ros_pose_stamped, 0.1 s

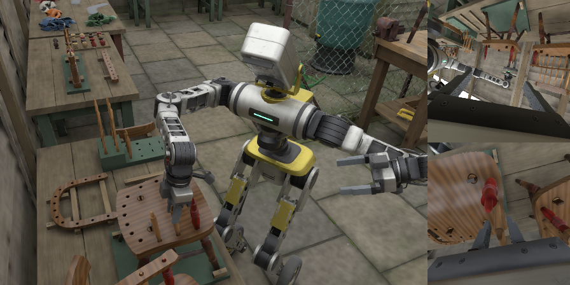R 556 -26 349, 14 -8 -99, 52 86 0, 34. L 254 328 474, 38 -86 -34, 91 41 0, 110. Base. Camera 1049 451 1089, -67 -47 -58, -59 81 3
right_pose: {position: {x: 0.5562, y: -0.0256, z: 0.3493}, orientation: {x: 0.268, y: 0.960, z: -0.020, w: 0.077}}
right_gripper: {position: 0.0342}
left_pose: {position: {x: 0.2536, y: 0.3280, z: 0.4739}, orientation: {x: 0.446, y: 0.687, z: -0.312, w: 0.482}}
left_gripper: {position: 0.1100}
base: {forward: 0.0000, left: 0.0000, turn_left: 0.000}

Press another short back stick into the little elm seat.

right_pose: {position: {x: 0.5561, y: -0.0256, z: 0.3498}, orientation: {x: 0.268, y: 0.960, z: -0.021, w: 0.078}}
left_pose: {position: {x: 0.2536, y: 0.3280, z: 0.4738}, orientation: {x: 0.446, y: 0.687, z: -0.312, w: 0.482}}
